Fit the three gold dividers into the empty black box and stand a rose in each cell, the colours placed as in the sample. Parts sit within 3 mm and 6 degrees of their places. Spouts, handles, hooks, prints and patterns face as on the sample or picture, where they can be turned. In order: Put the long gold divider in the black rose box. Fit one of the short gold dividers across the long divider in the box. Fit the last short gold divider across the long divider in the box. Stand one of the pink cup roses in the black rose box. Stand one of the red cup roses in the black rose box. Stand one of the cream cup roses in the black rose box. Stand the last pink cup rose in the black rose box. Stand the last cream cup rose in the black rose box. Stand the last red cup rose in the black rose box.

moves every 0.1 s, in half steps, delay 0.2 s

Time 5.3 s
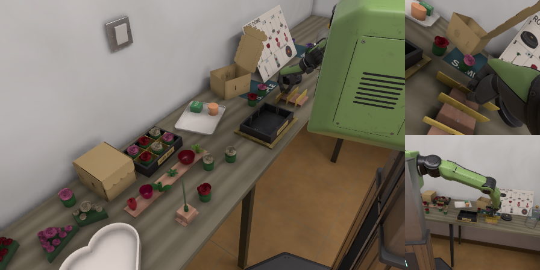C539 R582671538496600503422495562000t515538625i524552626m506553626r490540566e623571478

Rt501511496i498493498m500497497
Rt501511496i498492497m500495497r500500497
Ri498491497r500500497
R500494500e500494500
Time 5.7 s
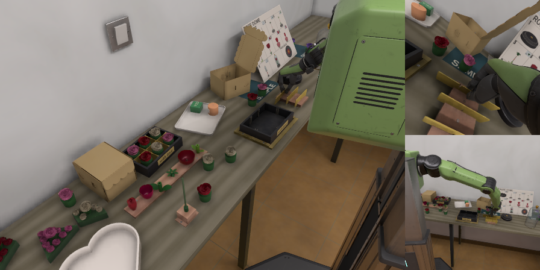C539 R582671538496600503422495562000t515540624i524552626m506553625r490540564e623571478

R500478500m499496498r500500497e500480500
R500462500e500462500
R500450497r500501497e498452504
R500448497e496448505
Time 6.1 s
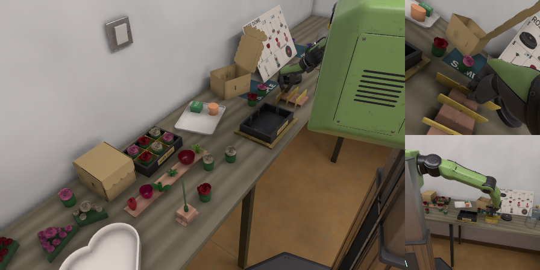C539 R582668538496600503422495562000t515539625i524551626m506552625r490540560e623567478

R500450497e498452501
R500460497r500501498e502462496
R500476497e504478495
hold
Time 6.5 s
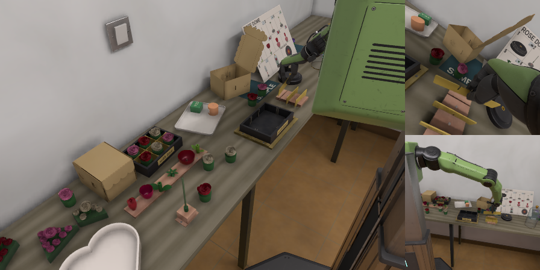C539 R582657538496600502421495562000t515539625i524550626m506553625r490541558e623557478

Rt502512496r500501499
hold
hold
hold
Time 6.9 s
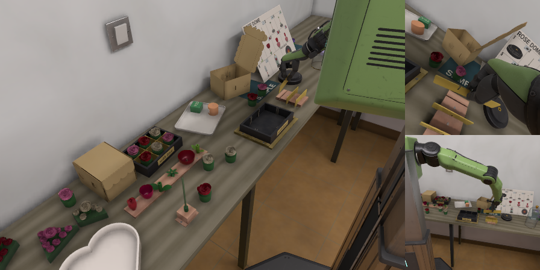C539 R582656538496600503422495562000t515539625i524550626m506553625r490542556e623556478

R484500489
R465502476499498498500
R447500462497496500500
R436500451496496498500
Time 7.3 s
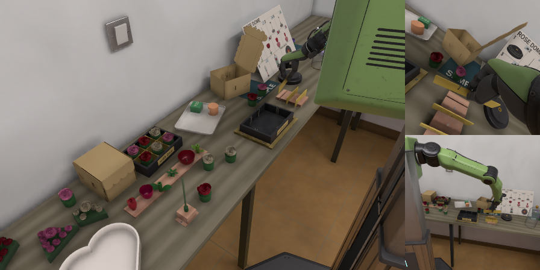C539 R579656536496600503421495562000t515539625i524550626m506553625r490543556e623555478

R432500439498496497500
R433498430
R443500423499498498500
R452500416500498497500
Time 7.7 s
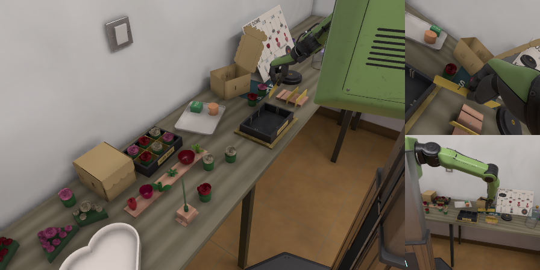C539 R566656525498600501420498559000t515539625i524550626m506553625r490543556e621552480

R460500410500498497500
R471500407499498498500
R479500408494500499500
R488500414493502500500
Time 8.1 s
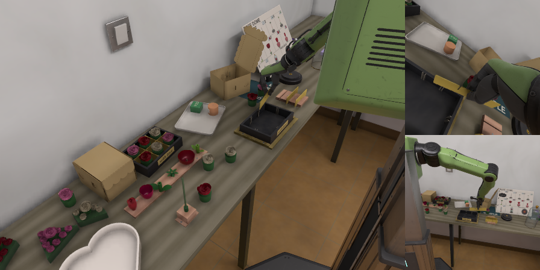C539 R556656506500600501419499559000t515539625i524550626m506553625r490543556e623554479

R497506430492502503500
R503510448491504504500
R504506472
hold
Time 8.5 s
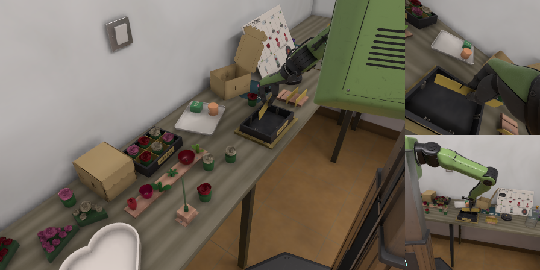C539 R554657489499600496420501560000t515539625i524550626m506553625r490543556e628559473

R500500500m500496499
hold
hold
hold
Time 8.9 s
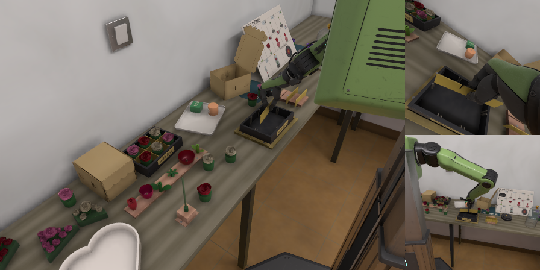C539 R554658486498600494420502560000t515539625i524550626m506553625r490543556e629559473

R500504500498506501500
R500508497500512503500
R499508496500516503500
R499508496500516503500
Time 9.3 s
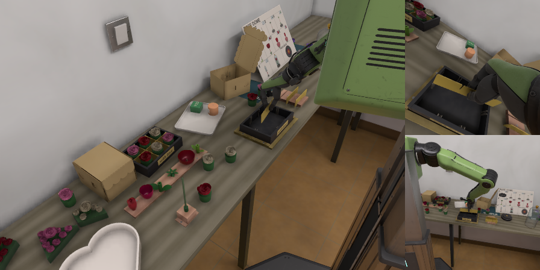C539 R554658486497600494422502563000t515539624i524550626m506553626r490543556e630561471

R499510496498514504500
R498512497498512504500t504512496m500495497
R498512497500508503500
R500512497
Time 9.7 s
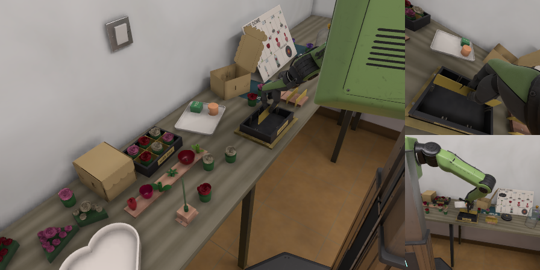C539 R554660485494600493430500571000t515539624i524550626m506553626r490543556e632567466

R499512498503500500500
R499512498
R501508502
R502504503
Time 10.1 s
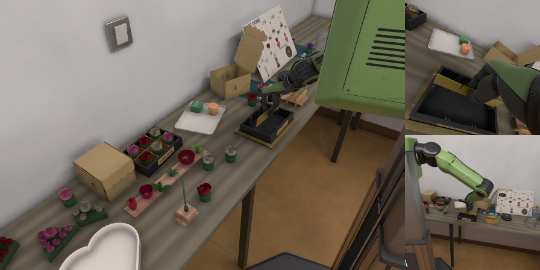C539 R554663485493600495431499573000t515539624i524550626m507553625r490543556e633572462

hold
R501500502
R500502500502500499500
R499504498505500496500
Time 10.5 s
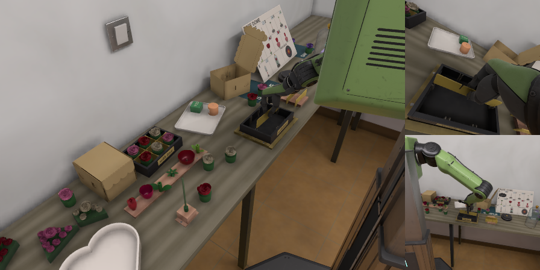C539 R554664485493600495431499573000t515539624i524550626m507553625r490543556e633572462

R498504497505500496500
R498504497505500496500
R499504496
R500504497503500498500
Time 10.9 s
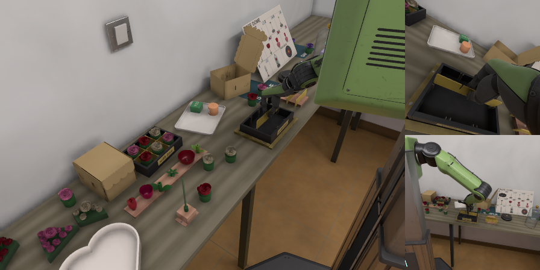C539 R554665485495600497431498573000t515539624i524550626m507553625r490543556e633575459

R499502498
hold
R499500498500500500500
hold
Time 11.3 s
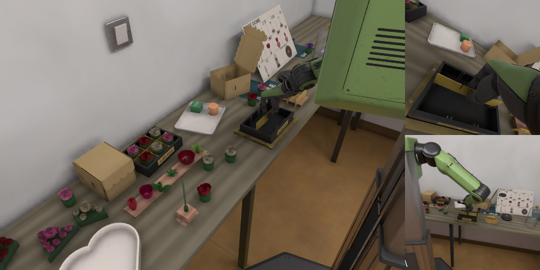C539 R554666485497600499431499573000t515539624i524550626m507553625r490543556e633577458

R500500500
hold
R501502502
R501508502
R500512500
R500516500501500502500
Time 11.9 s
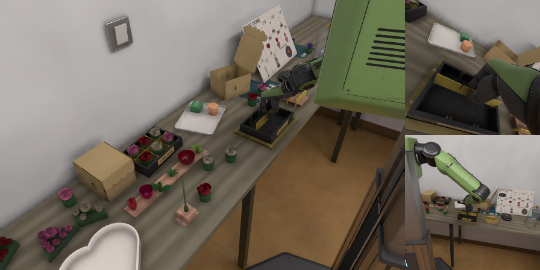C539 R554666485497600499431498573000t515539624i524550626m507553625r490543556e633578457

R500520500
R499520498
R499516498
R500512500
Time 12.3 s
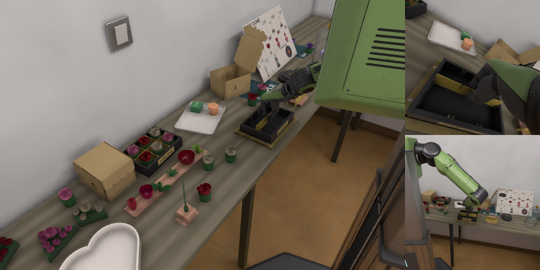C539 R554670485496600499431498573000t515539624i524550626m507553625r490543556e633582453

R500508500
R500502500
hold
hold
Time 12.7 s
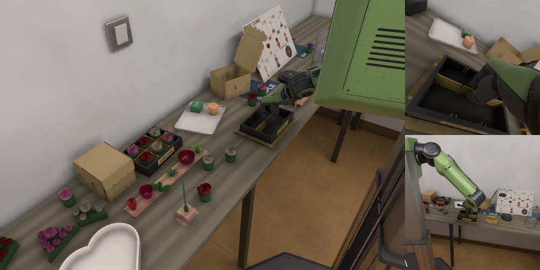C539 R554672485496600500431497573000t515539624i524550626m507553625r490543556e633584452

R500502500t503510497i498495498m499496498
Rt501504499i499498499m500498499
Rt500499500i500501500m500501500
R501496502500498500500t500498500i500502500m500502500
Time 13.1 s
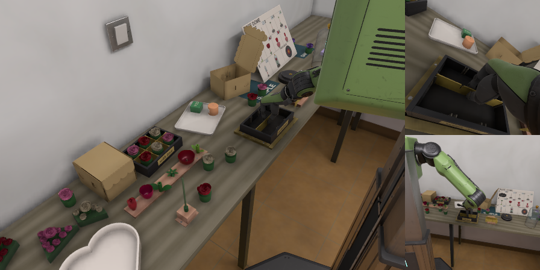C539 R554672485496600500431497573000t515539625i524551626m506553625r490543556e632584452

R504474505498496501500t500497500i500503500m500503500
R505452514495492504500t500496500i500504500m500504500
R515456544497488502500t500494500i500510500m500506500r500499504
R522470573499486498500t500497500i500508500r500499505
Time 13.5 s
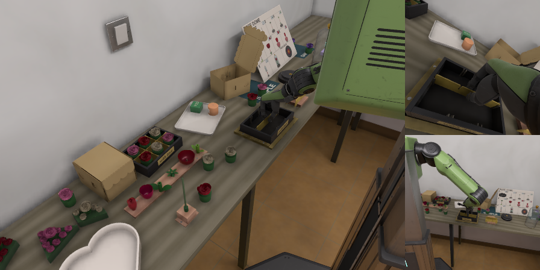C539 R555667486495600498429497570004t515536625i524554626m506557625r490543556e633576459

R529480588500486497500i500505500r500499506
R534486592499488496500r500499505
R545490587498492497500r500499505
R556494578498494497500
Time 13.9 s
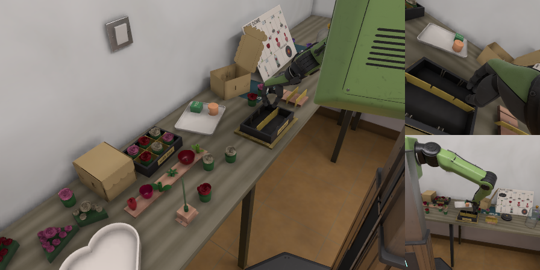C539 R561662504497600497422499563013t515533625i524561626m506561625r490541562e627559474

R569498569498494497500
R577500560496496495500
R584502549
R589506536500500497500
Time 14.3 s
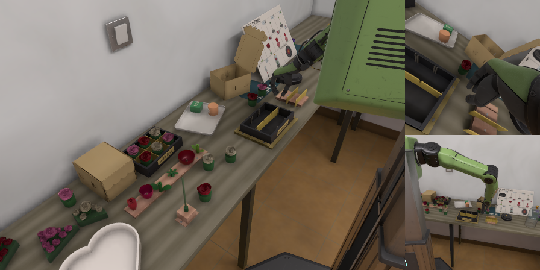C539 R575661520499600494419503559013t515533625i524561626m506561625r490541566e624554478

R591516522
R584524512506502501500
R552534506512504506500
R520540500516504508500
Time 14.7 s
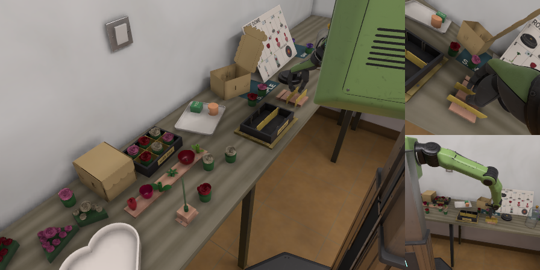C539 R595664526500600495420503560013t515533625i524561626m506561625r490541566e628559474

R503530498511504504500
hold
R499500498502500499500
hold
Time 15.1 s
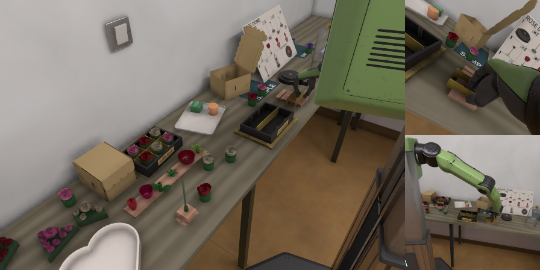C539 R597670526496600502421495561013t515533625i524561626m506561625r490541566e630567468

Rt500505500i500494500m500496500
Rt500506500m500495500
Rt500506500i499493500m500495500
Rt500506500i499493500m500495500
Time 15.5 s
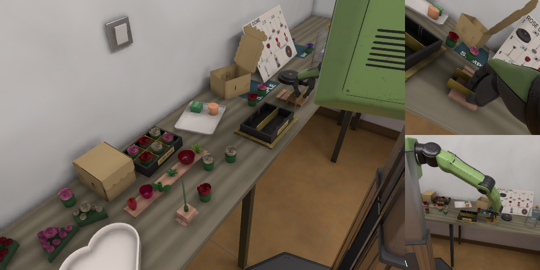C539 R597670526496600502421496561007t515536625i524557626m506558625r490541566e630567468

Rt500505500m500495500
Rt500502500i500497499m500495500
R500496500500500500500t501506498i499496498m500499499
R500480500494494499500t501512495i499494497m499498497r500500498
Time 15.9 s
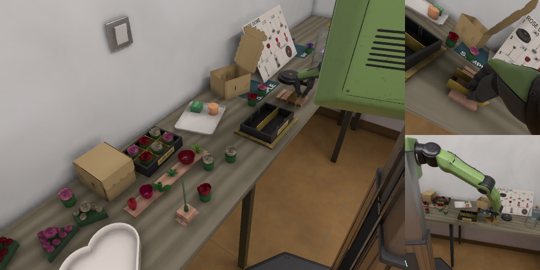C539 R597670526496600502421496561000t515539626i524553626m507553626r490541566e630567468

R497462502490488500500t502516494i498493497m499496497r500500497
R490452503489478498500i498492497
R482452499493470498500t502513495m500494497r500500497
R474456495495466496500r500500497
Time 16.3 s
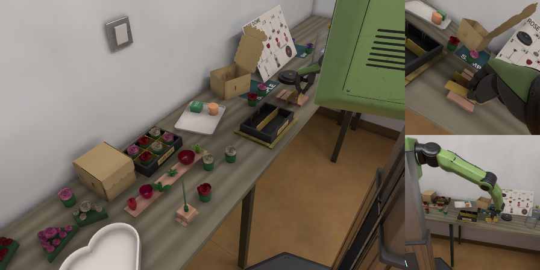C539 R596663526497600496415500553000t515541624i524553626m506554625r490541563e629560473

R470462493496464498500
R460468487496464501500r500501497
R452472483497466502500
R448474481498466504500
